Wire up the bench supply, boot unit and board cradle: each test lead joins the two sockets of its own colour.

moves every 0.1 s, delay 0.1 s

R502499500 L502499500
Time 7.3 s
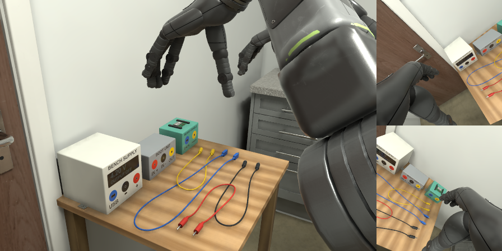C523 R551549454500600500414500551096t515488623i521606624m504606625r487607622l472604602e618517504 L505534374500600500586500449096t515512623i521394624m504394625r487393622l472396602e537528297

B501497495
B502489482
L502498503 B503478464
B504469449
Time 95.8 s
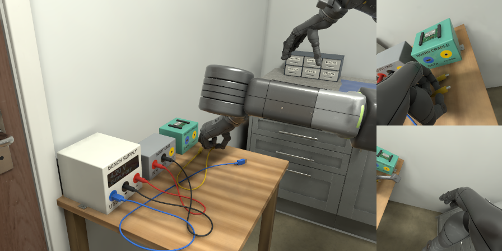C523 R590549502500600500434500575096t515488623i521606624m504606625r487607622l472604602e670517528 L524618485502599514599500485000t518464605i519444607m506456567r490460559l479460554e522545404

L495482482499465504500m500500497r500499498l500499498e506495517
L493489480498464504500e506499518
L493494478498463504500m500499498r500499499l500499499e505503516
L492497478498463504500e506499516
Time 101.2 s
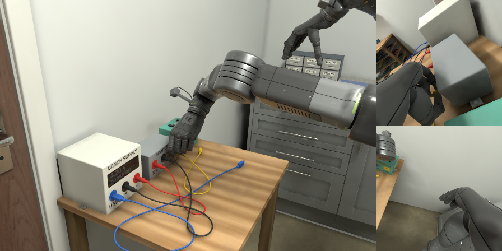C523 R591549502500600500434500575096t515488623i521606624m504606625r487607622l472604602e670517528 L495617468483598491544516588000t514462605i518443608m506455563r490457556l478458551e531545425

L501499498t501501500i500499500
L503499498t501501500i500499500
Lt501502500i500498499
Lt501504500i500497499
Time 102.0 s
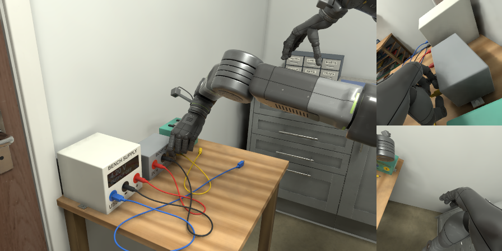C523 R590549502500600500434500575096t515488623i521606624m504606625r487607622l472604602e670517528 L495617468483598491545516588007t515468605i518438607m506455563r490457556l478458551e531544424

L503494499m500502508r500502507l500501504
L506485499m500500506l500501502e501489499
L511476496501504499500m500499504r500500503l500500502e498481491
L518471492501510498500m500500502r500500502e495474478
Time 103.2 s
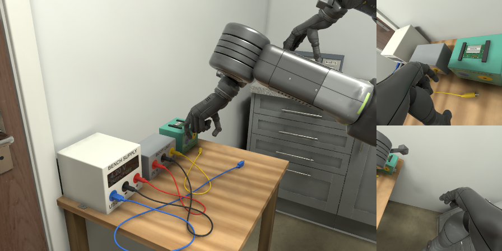C523 R590549502500600500434500576096t515488623i521606624m504606625r487607622l472604602e670518528 L516604481502600501598498521044t515494621i515414621m507457574r490459566l479461559e528529411

L514518521500524499500t500501500e501507508
L508522511500513500500
L503518504501505500500
L501509500501501500500
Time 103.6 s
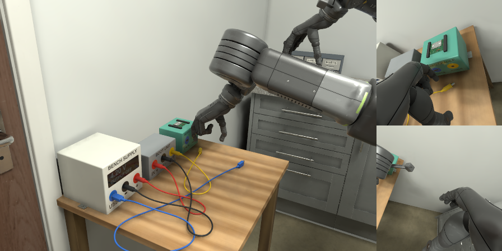C523 R591549502500600500434500575096t515488623i521606624m504606625r487607622l472604602e670517528 L520612488504600499600496492046t515495622i515411623m507457574r490459566l478461559e528532414

hold
hold
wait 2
L500499500
hold
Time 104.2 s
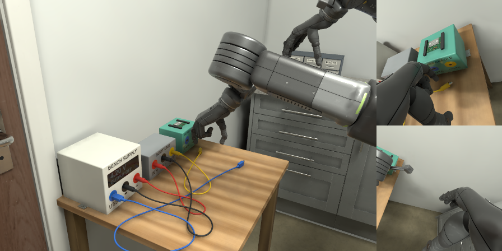C523 R590549502500600500434500575096t515488623i521606624m504606625r487607622l472604602e670517528 L521614488504600500600496491046t515495622i515411623m507457574r490459566l478461559e528533414

hold
hold
L501506499500501500500
L501514498500502500500
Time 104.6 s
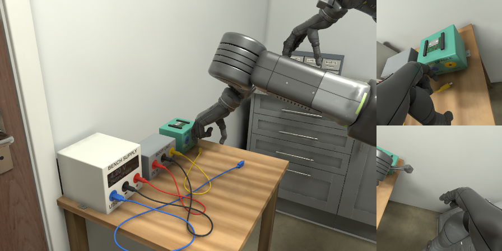C523 R590549502500600500434500575096t515488623i521606624m504606625r487607622l472604602e670517528 L520614488504600500600496491046t515495622i515411623m507457574r490459566l478461559e528533414

L501516498
L501513499
L501508500
L502504499
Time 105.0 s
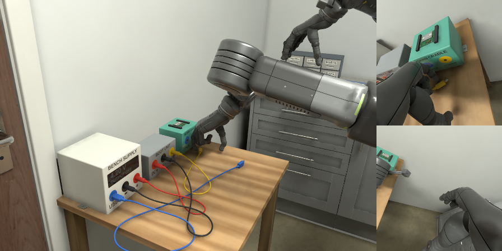C523 R590549502500600500434500575096t515488623i521606624m504606625r487607622l472604602e670517528 L521620488505600500599495490046t515495622i515411623m507457574r490459566l478461559e527537415

L505500499
L510499498
L513498498
L514498498
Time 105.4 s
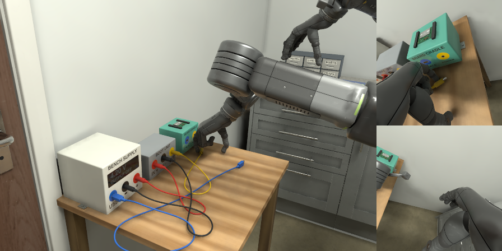C523 R590549502500600500434500575096t515488623i521606624m504606625r487607622l472604602e670517528 L523621488504600500599496490046t515495622i515411623m507457574r490459566l478461559e527537416

L513498499
L512498499t500498499i500503496
L507497499t500494492i500509487
L502495499t501487485i501512485e502494501
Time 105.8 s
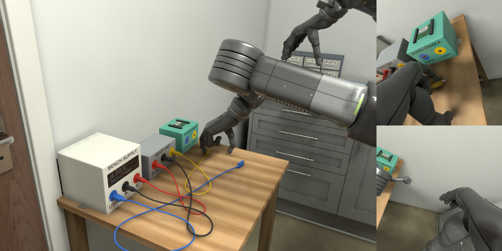C523 R590549502500600500434500575096t515488623i521606624m504606625r487607622l472604602e670517528 L528621487504600500599496490044t515494621i515413621m507457574r490459566l478461559e528537417

L500492500t501488486i501511489e502494501
L500490500t501489492i502510496
L497493499501503500500t501492497i501510499
L495497499503506501500t501489499i501505500
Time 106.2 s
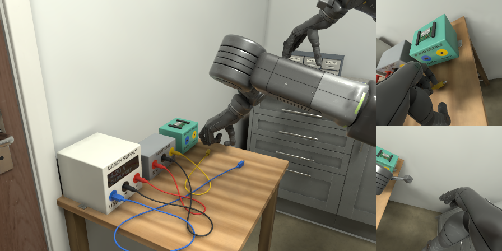C523 R590549502500600500434500575096t515488623i521606624m504606625r487607622l472604602e670517528 L528618487504600500599496489023t516480607i517428608m507457574r490459566l478461559e529535417

L494501498504507501500i501505500
L493501498504508500500t500500499i501503499
L493501498504508500500t500494497i502513495m500500498r500500498l501500498
L493500498504508500500t500502500i500502500m500499500r500500501l501500500
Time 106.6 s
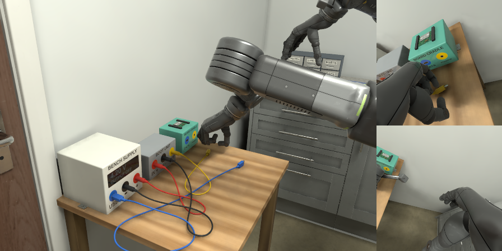C523 R590549502500600500434500575096t515488623i521606624m504606625r487607622l472604602e670517528 L525618487504600505598497478012t517473606i518434607m507457574r490459566l478461559e526535412

L494500499504507500500t500499501
L494500499504507500500t501498500i500501501m499500500r500500501
L493501499504508500500t500499501i499498501m500500501
L493500499504507500500
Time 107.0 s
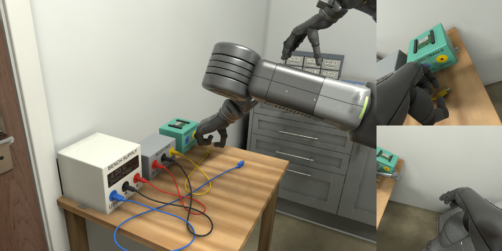C523 R590549502500600500434500575096t515488623i521606624m504606625r487607622l472604602e670517528 L522619487505599510595498468008t518470606i518438607m506456574r490459566l479461559e524537406

L496499499503504500500
hold
hold
hold
